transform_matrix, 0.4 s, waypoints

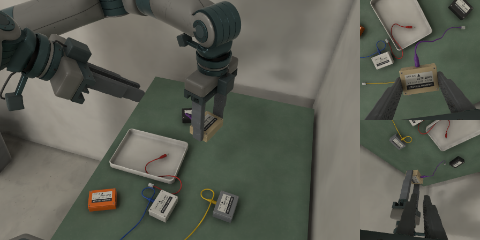R 516 301 360, 54 54 -65, -71 71 0, 14. L 649 396 217, 0 0 -100, 35 94 0, 70. Camera 756 -126 758, -23 67 -70, 95 32 0
right matrix: -0.456 -0.706 0.542 0.516 -0.457 0.708 0.539 0.301 -0.764 -0.002 -0.645 0.360; gripper: 0.014
left matrix: -0.937 0.348 0.005 0.649 0.348 0.937 -0.001 0.396 -0.005 0.000 -1.000 0.217; gripper: 0.070

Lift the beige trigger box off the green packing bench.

right matrix: -0.456 -0.705 0.544 0.519 -0.454 0.710 0.539 0.304 -0.765 -0.002 -0.643 0.360
left matrix: -0.904 -0.427 0.003 0.610 -0.427 0.904 -0.001 0.384 -0.002 -0.002 -1.000 0.299; gripper: 0.059
